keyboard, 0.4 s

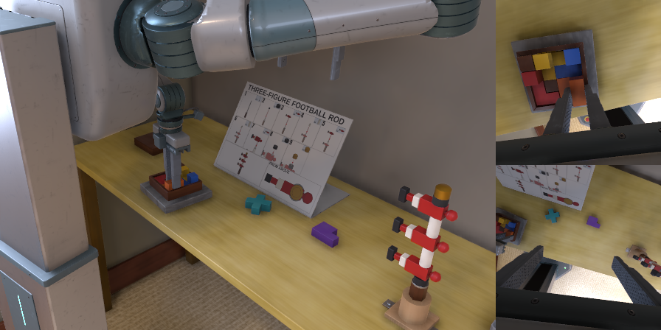R 146 346 1109, 0 100 0, 80 0 -60, 128. L -195 742 1253, 0 100 0, 60 0 -80, 23. Base. Camera 813, 1 48 88, 100 -3 0

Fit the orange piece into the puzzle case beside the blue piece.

R> d9 f44 s2 e7 x54 L> z10
